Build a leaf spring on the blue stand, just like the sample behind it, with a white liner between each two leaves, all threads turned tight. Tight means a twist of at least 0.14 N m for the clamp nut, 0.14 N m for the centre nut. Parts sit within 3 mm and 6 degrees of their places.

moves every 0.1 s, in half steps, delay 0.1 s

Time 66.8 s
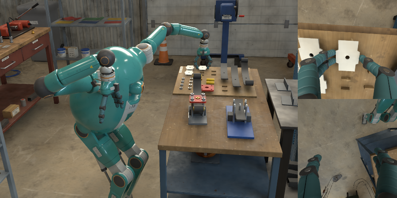C525 R456668580500600500541500591126t500425646i512574647m488574647e389642589 L590718852498600500599502484055t500537645i512465646m488465646e523642827

Lt500496500i500502500m500502500
Lt500491499i500505500m500506500
Lt500488498i500508499m500509499
hold
Lt500488498i500510499m500510499
Lm500510498
hold
L500498500
L500482500e492504504
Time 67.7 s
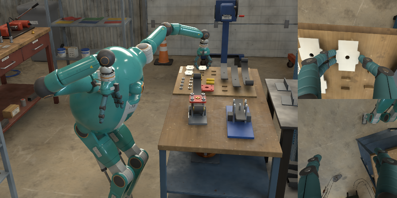C525 R456668580500600500541500591126t500425646i512574647m488574647e389642589 L590718852498600500599502484053t500536645i512465647m488465647e523642827

L500464500e488504506
L500454500
L500452498
L500462500
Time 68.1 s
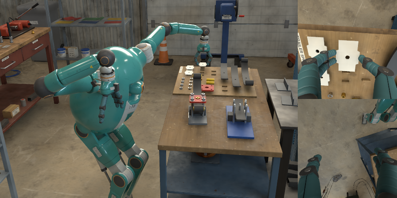C525 R456668580501600500542500591126t500425646i512574647m488574647e389642589 L590710852498600500599502484053t500536645i512465647m488465647e522642828

L500474500
L500488500
L500496500
hold
